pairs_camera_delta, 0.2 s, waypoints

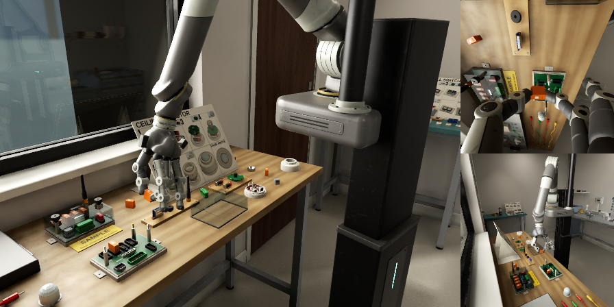R -220 101 946, -25 96 14, 77 29 -58, 22, tips 0 -22 174, 30 94 177, 0 23 177, -30 97 176. Base. Camera 550, 1 -95 -32

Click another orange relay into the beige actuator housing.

position x=-24 y=+21 z=-24 rotation rx=-1.1 ry=+0.2 rz=-3.7 grip=-15 thumb thumb_x=+0 thumb_y=+31 thumb_z=-15 index index_x=+0 index_y=+0 index_z=+0 middle middle_x=+0 middle_y=-49 middle_z=-28 ring ring_x=+0 ring_y=+0 ring_z=+0 | base forward=+0 left=+0 turn_left=+0.0
